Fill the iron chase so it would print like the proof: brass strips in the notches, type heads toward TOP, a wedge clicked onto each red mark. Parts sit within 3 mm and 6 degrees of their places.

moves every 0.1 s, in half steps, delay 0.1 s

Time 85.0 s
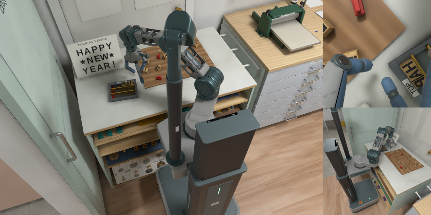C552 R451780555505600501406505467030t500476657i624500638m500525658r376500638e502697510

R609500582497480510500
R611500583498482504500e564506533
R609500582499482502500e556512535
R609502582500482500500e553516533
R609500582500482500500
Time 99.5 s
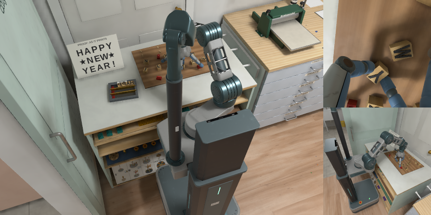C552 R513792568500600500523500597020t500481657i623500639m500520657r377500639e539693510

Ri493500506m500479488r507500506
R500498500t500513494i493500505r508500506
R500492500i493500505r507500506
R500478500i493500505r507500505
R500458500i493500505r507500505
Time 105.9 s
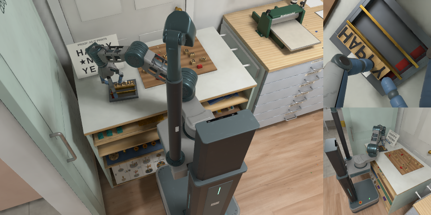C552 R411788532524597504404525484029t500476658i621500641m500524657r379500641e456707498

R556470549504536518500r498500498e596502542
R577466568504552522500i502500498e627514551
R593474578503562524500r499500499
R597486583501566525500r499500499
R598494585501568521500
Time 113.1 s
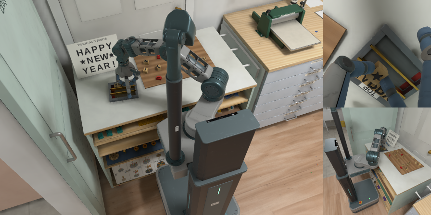C552 R432786526500600500401500483018t500482657i597500656m500519657r391500650e496702499

R500498500500500500500
R500500500
hold
hold
R500508500491502500500
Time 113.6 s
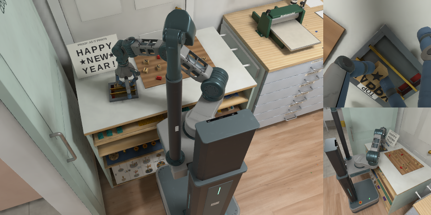C552 R432786526500600500401500483018t500482657i597500656m500519657r391500650e496702499

R497514501483502498500
R499518502484500496500
R499514502489500499500
R501508503494500499500
R500506504
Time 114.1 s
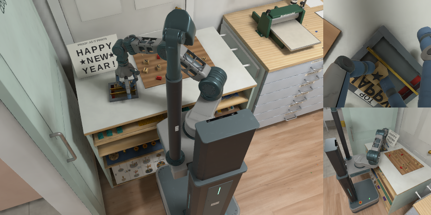C552 R431789525502599490401500484018t500482657i597500656m500519657r391500650e493705506

R499508502502500501500
R501508498506500501500
R502510496510500503500
R500512496513500502500
R500514496513500502500e504506475
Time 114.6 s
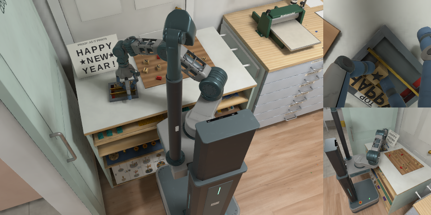C552 R431792526501600494401500484018t500482657i597500656m500519657r391500650e494705502

R500512496511500501500e502506479
R503508499506500501500
hold
R500502500
hold
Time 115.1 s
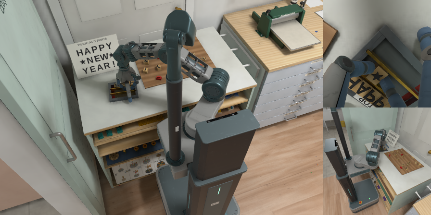C552 R431794525500600500401500483018t500482657i597500656m500519657r391500650e495706499

hold
R497498501502500492500t500507497m500488494
R495492502505498482500t500499500m500499500
R491488500506498470500t500498500m500502500
R492486498506500461500t500496500m500504500
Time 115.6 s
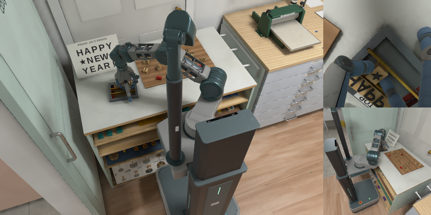C552 R431792526512599502402512483022t500480657i597500656m500520658r391500650e487707499

R503490499506500465500
R516494499505500476500
R532496503505500487500i512500494m500502500r493500495
R534498504t500499500i515500492
R521500502i515500491r494500495
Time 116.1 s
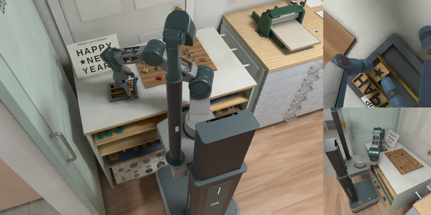C552 R436791526530595505406530484028t500477657i606500652m500524657r387500647e477705497

R511500501i514500490r494500495
R504500502i512500490r494500495
Ri509500493r494500495
R494490499r495500495
R489480499
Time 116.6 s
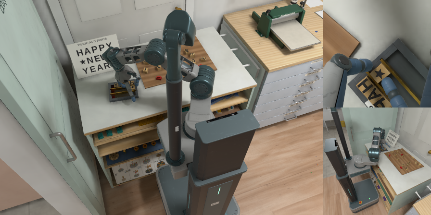C552 R437790526530595506406531484030t500476657i622500640m500525657r379500641e478704497

R500476509496492504500i501500499
R520474526493482510500
R544468554488466519500t500499500i501500499r499500499
R555464573484450523500e602476534
R560472591485440526500
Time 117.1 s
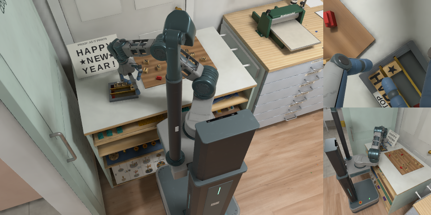C552 R443782536518598503410518460030t500475657i623500639m500525657r376500639e492698501

R555484600486436527500
R546494604491434522500
R536498606494434517500
R526502607495436509500
R517506607499438502500e493542559
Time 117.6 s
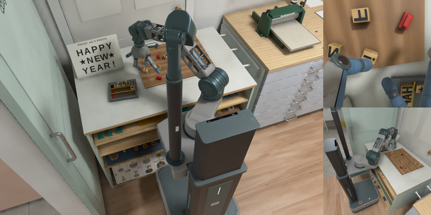C552 R454780563500600499448500415031t500475657i624500638m500525657r376500638e505700516

R508514596502446501500e481544555
R502520575502456501500e482542545
R500518554502470501500
R497516532502482501500
R497508514
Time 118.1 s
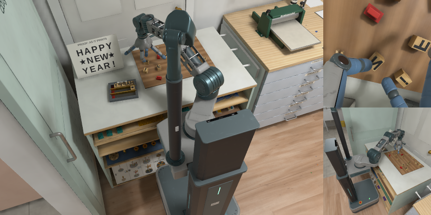C552 R455785581500600499482499402031t500475657i624500638m500525657r376500638e501710527

hold
R500500500501500498500
hold
hold
hold
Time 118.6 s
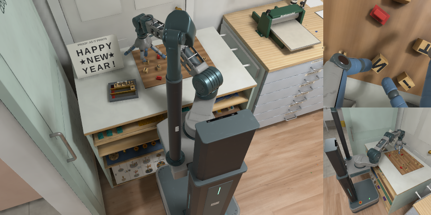C552 R455785582500600500483500402031t500475657i624500638m500525657r376500638e500710527

R505512498500498500500
R507524499500496500500
R507530499500496500500
R503530499
R500522500
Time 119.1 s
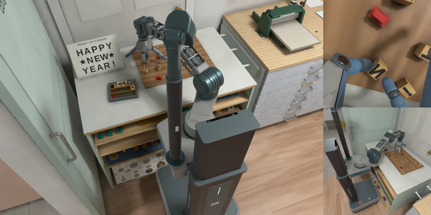C552 R456791582500600500485500401031t500475657i624500638m500525657r376500638e501712527

R500514500
hold
hold
hold
Rt500504500m500495500
hold
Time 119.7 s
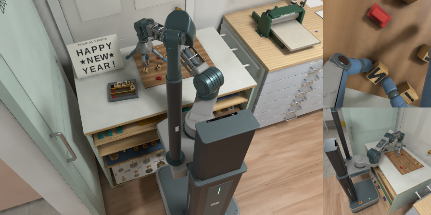C552 R456792582500600500485500401029t500476657i624500638m500524657r376500638e501712527

Rt500504500m500495500
Rt500504500m500495500
Rt500502500m500498500
Rt500504498i499500501m500492496r501500501
Rt500509495i496500503m500483491r504500504
Rt500514493i493500506m500477487r507500506
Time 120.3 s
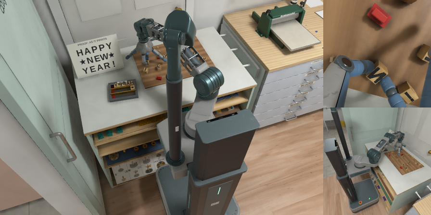C552 R456792582500600500485500401019t500480657i622500640m500519657r377500639e501712527

R500498500t500513493i493500506m500479488r507500506
R500492500t500513493i493500505m500479488r507500506
R500478500i493500505r507500505
R500458500i493500505r506500505
R501452489500504500500i493500505r505500504
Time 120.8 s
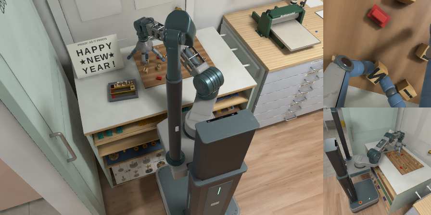C552 R456788582500600500485500401018t500481656i612500648m500518657r388500648e501710527

R504468471500512500500i493500505r505500504
R504480439500526500500i493500504r502500501
R503482405500544500500e533458438
R494482383500558500500
R482488376499564502500i497500501m500478488
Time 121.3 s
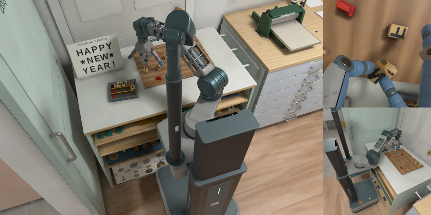C552 R456781563500600501456501410018t500481656i603500653m500518657r391500651e507700514

R464496381497568501500i496500502
R447500388498568499500
R431502398498568499500i496500502
R415504406497566501500
R412510422497560501500e444518483
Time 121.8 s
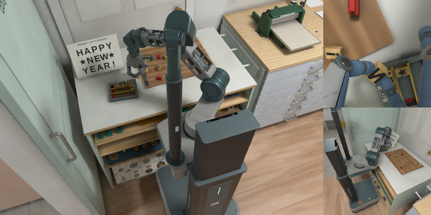C552 R441781535500600501412500453018t500481656i598500656m500518657r391500651e502695502

R416520440498552499500e440526490
R431524459500538500500e447526493
R452522476499524502500
R475516487499514502500
R491506495
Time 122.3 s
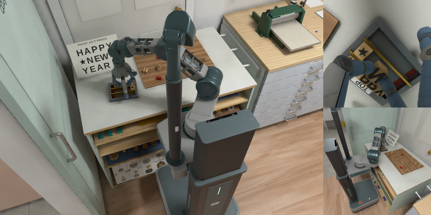C552 R426786524500600500402500482018t500481656i598500656m500518657r391500651e490700500

R498500499
hold
hold
R499506502489502499500
R498514504481502497500
R499516506484502496500
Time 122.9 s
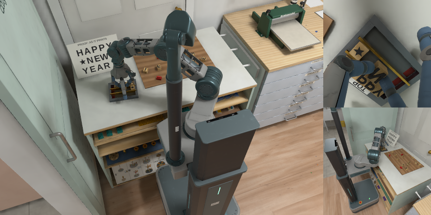C552 R425787524501600496401500484018t500481656i597500656m500518657r391500650e489702503

R501514503489500499500
R501508503
R502506505
R500508504503500499500
R501510498506500501500
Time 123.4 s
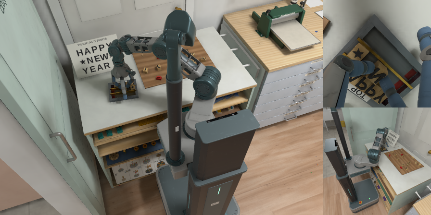C552 R425790525501599489401500484018t500481656i597500656m500518657r391500650e488704506

R500510496510500503500
R500512496513502502500
R500512496513500502500
R500512496511500501500
hold
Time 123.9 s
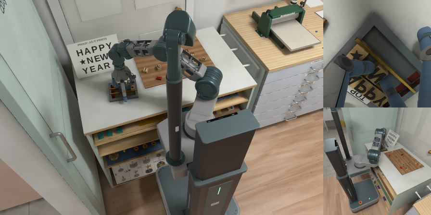C552 R425793525500600498401500484018t500481656i597500656m500518657r391500650e489704501

R500504500
hold
hold
R497498501502498492500t500509496m500483491
R496492500505498482500t500503499m500494498
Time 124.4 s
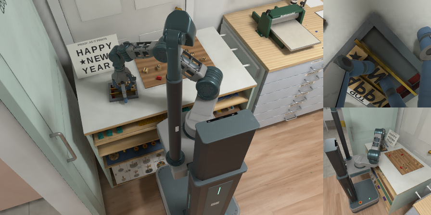C552 R425794525501600500401501484018t500481656i597500656m500518657r391500650e488704500

R491488500506498470500t500499500m500501500
R494486499506500461500t500497500m500503500
R504490497505500464500m500503499
R517494497504500475500
R532496503505500487500i503500498m500503500r498500499
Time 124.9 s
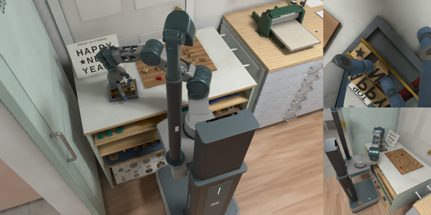C552 R426791525527596504405527484025t500478656i597500656m500521657r391500650e470705497

R533498506i514500492r492500494
R523500503t500499501i517500490r493500495
R511500501i517500489r494500495
R504500500i512500491m500501500r494500495
Rt500499500i508500493r494500495
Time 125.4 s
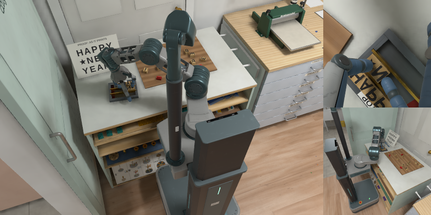C552 R432791525530595505406531484029t500476657i615500646m500524657r384500645e472703497

R496490500i505500496r494500495
R491482500
R506476505502508505500
R534474517503518513500i502500499r498500498e564492510
R572466534504532522500
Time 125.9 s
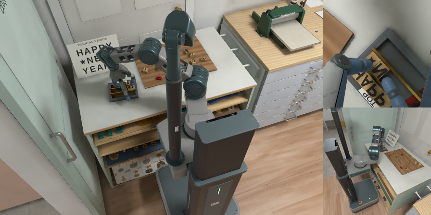C552 R432787526528596505405529488030t500476657i622500640m500525657r378500640e477701497

R601464549504546527500i502500498
R620472556503554530500r499500499
R627484560501560530500
R629494561499562524500
R627498560498562517500
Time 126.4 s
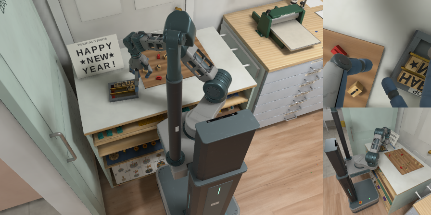C552 R460781540506600501406505533030t500476657i624500638m500525657r376500639e515694500

R627500560499560511500e591490501
R626500561500560504500
R626500561500562500500
R626500561498562499500
R626500561500560500500
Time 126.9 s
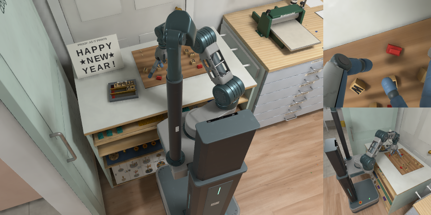C552 R493781556500600500438500578030t500476657i624500638m500525657r376500638e535692501

R627500560500560500500e556510517
R622500560500560500500
R622500560501560498500
R622502560501560498500
R619504558500558500500
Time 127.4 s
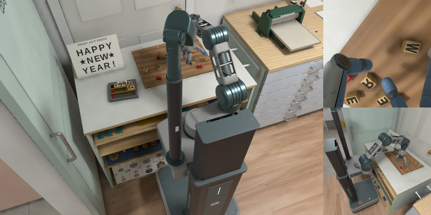C552 R526781572500600500489500599030t500476657i624500638m500525657r376500638e549695507

R603510550500550500500e541526530
R582518542501540498500
R555520528501526498500
R532516516501516498500
R514508507
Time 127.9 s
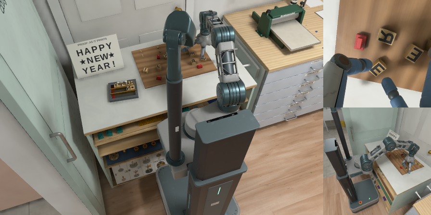C552 R548784582500600499526501597030t500476657i624500638m500525657r376500638e557700514

hold
R500500500
R500500500500500500500
hold
hold
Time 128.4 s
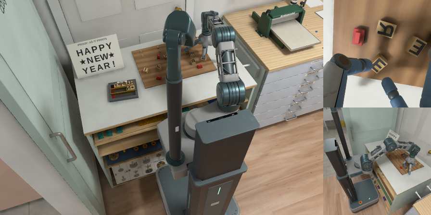C552 R549785583500600500528500596030t500476657i624500638m500525657r376500638e557700514

R496512500500498500500
R494524499
R496532500500498500500
R497530501
R500522500
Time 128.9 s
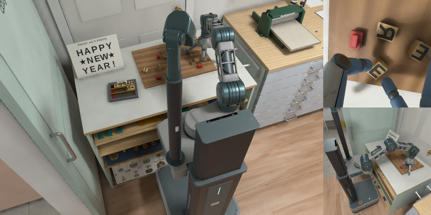C552 R548791583500600500527500596030t500476657i624500638m500525657r376500638e556702515

R500514500
hold
hold
hold
Rt500505500m500495500
hold
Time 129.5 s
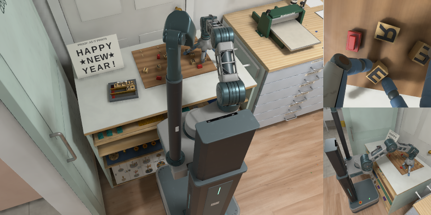C552 R548792583500600500527500596028t500477657i624500638m500524657r376500638e556703516

Rt500505500
Rt500505500m500495500
Rt500502499m500496498
Rt500507496i497500502m500487494r502500502
Rt500513492i494500505m500479488r506500505
Rt500514492i493500506m500478488r507500506
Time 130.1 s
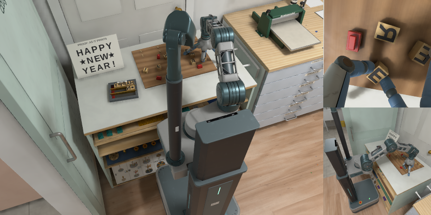C552 R548792583500600500527500596019t500482657i621500641m500519657r378500640e556703516

R500498500i493500505r507500506
R500492500t500513494i493500505m500478488r507500505
R500478500i493500505r507500505
R498458499i493500505r507500505
R491454495500496500500i493500505r507500505
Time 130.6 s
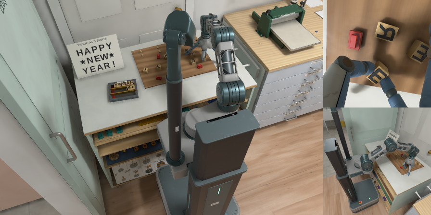C552 R548788583500600500527500596018t500482656i611500648m500519657r389500649e556701515

R477466488500488500500i493500504r507500505
R449480477500476500500i493500504r504500502e482488478
R418482463500464500500i493500504r501500500e471484469
R395484451500454500500i493500503r499500499e460480469
R384490446500448500500r503500501e454482472
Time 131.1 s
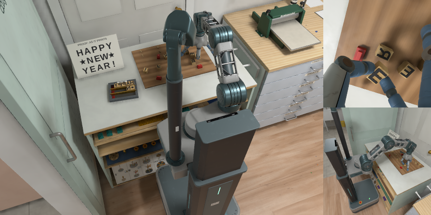C552 R532781576500600501501499600018t500482656i600500655m500519657r394500652e550696508

R380496444498446499500i497500501r505500503
R380498444497446501500
R378500445499446502500r505500502
R378500445500446500500r502500501
R379500443500446500500e444502487
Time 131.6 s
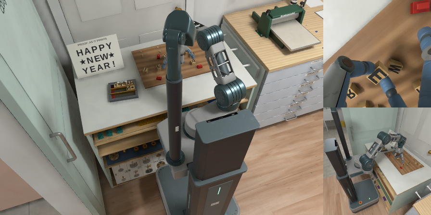C552 R500781561500600500453500588018t500482656i598500655m500519657r401500655e537692503

R378500445499446502500r502500501e447506489
R380500444499446502500e443508493
R380500444500446500500e438508493
R379500443500446500500
R378500445500446500500
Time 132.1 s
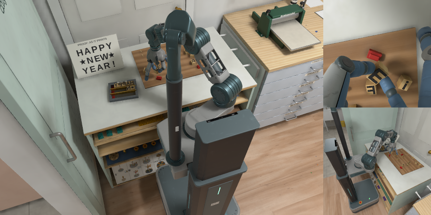C552 R468781546500600500416500555018t500482656i598500655m500519657r402500656e520694501

R378498445500446500500
R380500444500446500500
R380502444499448502500e425528498
R381504447499448502500
R393510450500452500500
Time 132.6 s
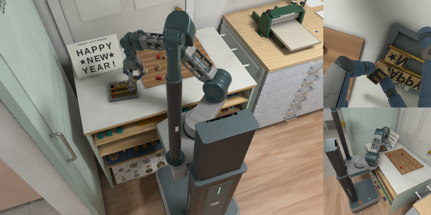C552 R436781531500600500400500509018t500482656i598500655m500519657r402500656e500700501

R407520458500460500500
R433524468499470502500
R458522481501480503500
R479514489501490503500
R491506495
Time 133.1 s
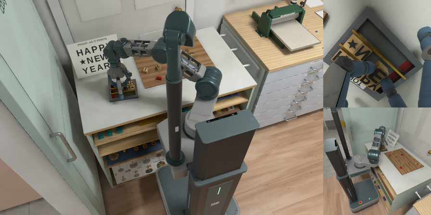C552 R420786523500600500401500483018t500482656i598500655m500519657r402500656e486705500

R497500501500500500500
hold
R500500500
R502502501
R501508503491500500500
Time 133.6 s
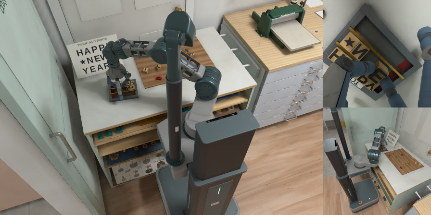C552 R420786523500600500401500483018t500482656i598500655m500519657r402500656e486705500

R500514504483500498500
R501516507484500496500
R501512503487500498500
R501508503
R500506504
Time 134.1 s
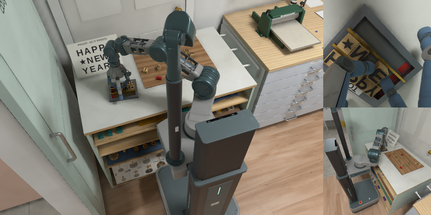C552 R420789524502599489401500483018t500482656i598500655m500519657r402500656e484708507

R499506502503500499500t500512494m500477487
R501508498506500501500e506510488
R502512496510500503500
R502514496513500502500
R500512496513500502500
